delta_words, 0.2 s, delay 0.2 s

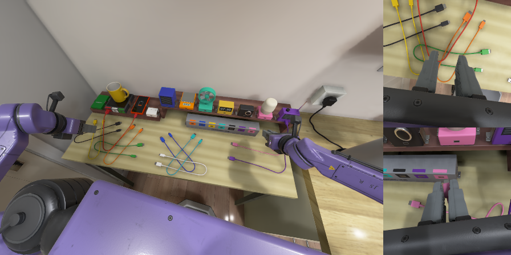R 329 542 318, -4 68 73, 100 0 5, 11. L -407 481 305, 7 90 43, 99 0 -16, 28. Base. Head 16 57. Camera 679, 0 84 54, 100 0 0

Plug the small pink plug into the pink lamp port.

R right 12 away 35 cw 12 close 11 L right 0 B500500500
